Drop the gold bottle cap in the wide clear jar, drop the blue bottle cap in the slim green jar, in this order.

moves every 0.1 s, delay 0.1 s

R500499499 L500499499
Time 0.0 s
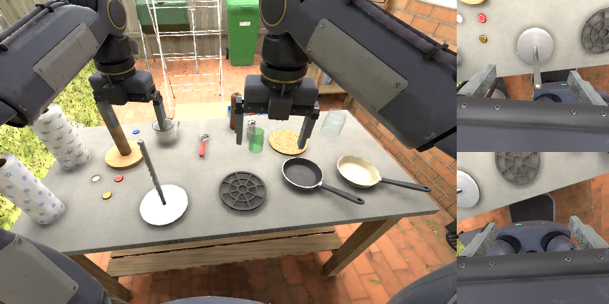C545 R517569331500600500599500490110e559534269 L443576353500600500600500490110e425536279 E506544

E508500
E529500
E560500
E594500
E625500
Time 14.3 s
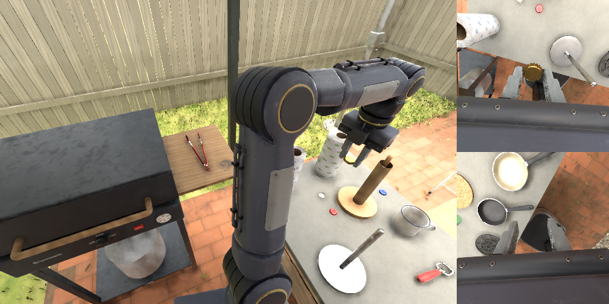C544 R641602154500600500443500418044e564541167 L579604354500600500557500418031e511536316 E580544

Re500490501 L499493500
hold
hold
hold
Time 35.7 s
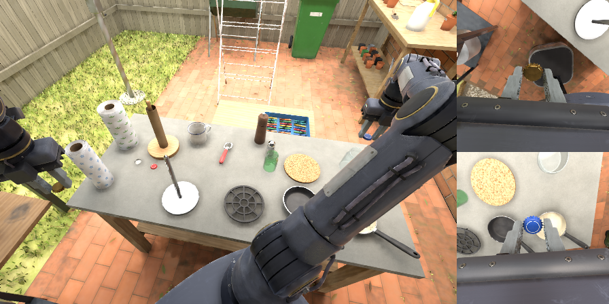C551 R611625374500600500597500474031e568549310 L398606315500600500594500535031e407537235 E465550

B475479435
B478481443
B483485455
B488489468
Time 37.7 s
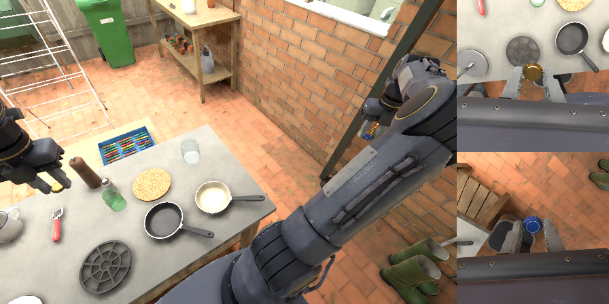C551 R610625374500600500597500474031e571549308 L398606315500600500594500535031e408537237 E465550

hold
hold
hold
hold
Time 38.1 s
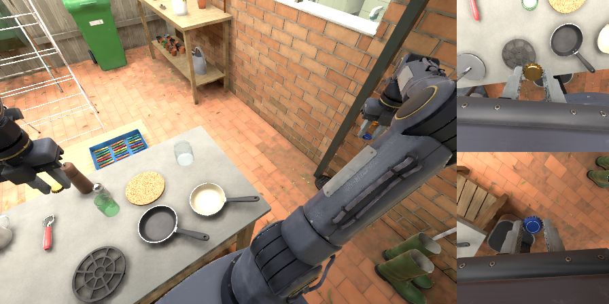C550 R611624375500600500597500474031e572549308 L398606315500600500594500535031e409537238 E465550

hold
hold
hold
R487502498500497500500 L505505508502501500500
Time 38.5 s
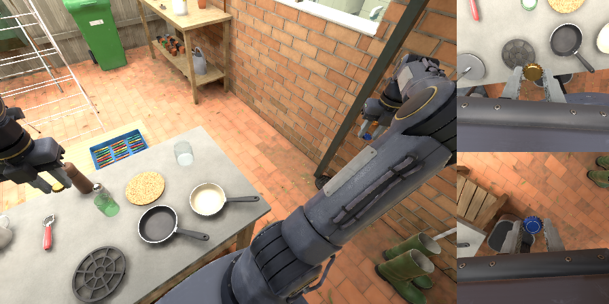C550 R611625375500600500597500474031e572549308 L398606315500600500594500535031e409537238 E465550

R474505497500494500500 L511512519503502501500
R459508497500490500500 L518519530505503501500
R450509496500488500500 L521523537507504501500
R445511495500487500500 L523524540507504501500
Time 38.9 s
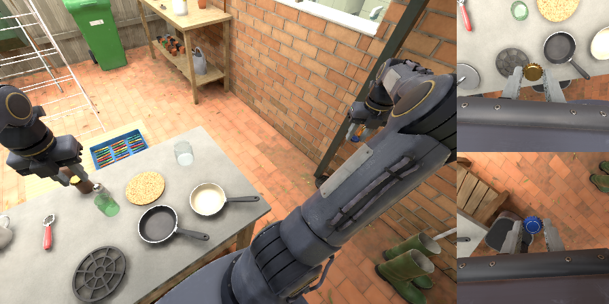C550 R599628374500600500599500484031e568546307 L403612324499600505595499532031e409539243 E465550

R445511495500487500500 L525525542507504502500
R445511495500487500500 L525525543508504502500
R445511495501487501500 L525525542508504501500
R445511495501487501500 L524524541508504501500
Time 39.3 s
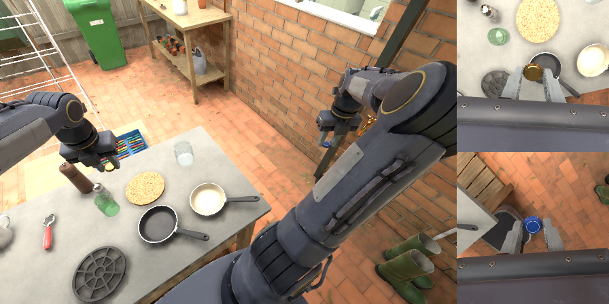C551 R576633372501600500600499502031e560540304 L413622342497599515596499526031e410543256 E465550

R444511495500487500500 L525525542508504501500
R444511496500487500500 L525525543508504502500
R445511495500487500500e502502505 L524525543508504502500
R445511495500487501500 L525525543508505502500
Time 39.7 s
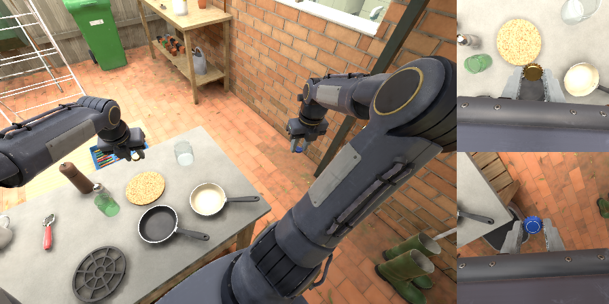C551 R553638371501600500598499521031e556538303 L424633360496597525598498521031e415550270 E465550

R446511495500487501500 L524524542508505501500
R447511495500487501500 L525525542508504501500
R452509496500489500500 L524525542508504501500
R463507496500492500500 L525525543508504502500
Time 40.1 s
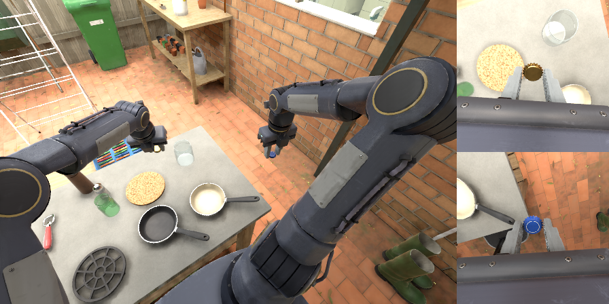C551 R532643369500600500592500538031e558541308 L434643378496594534599499514031e421560283 E465550

R474504497500494500500 L524525543507504502500
R488502498 L522525541507503501500
R495500498 L521527539507503501500
L514527531506503501500
